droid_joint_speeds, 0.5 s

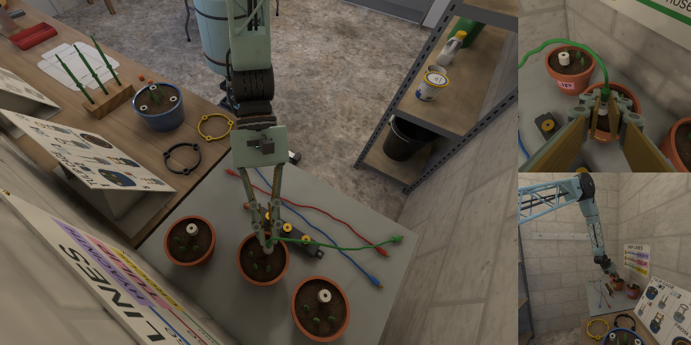R joints 47 52 110 1 -34 -1, 701 -726 168, 53 -58 -63, -73 -68 1, 13. Torso joints 227. Camera 793 -880 734, -31 42 -86, 82 58 -1

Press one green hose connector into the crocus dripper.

[0.00, 0.05, -0.01, 0.00, -0.04, 0.00, 1.00, 0.000]
